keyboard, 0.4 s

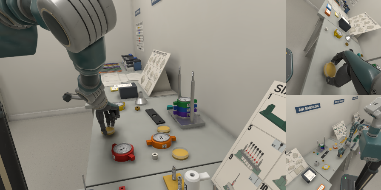R -162 356 683, 8 100 -2, 16 0 99, 49, tips 15 14 125, 24 78 125, 6 78 125, -10 40 62, -21 40 56. Base. Camera 388, -2 31 95, 100 5 0

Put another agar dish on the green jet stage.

> d68 r54 w25 e13 x15 thumb 0 1 -1 ring 0 0 -3 little 0 1 -2
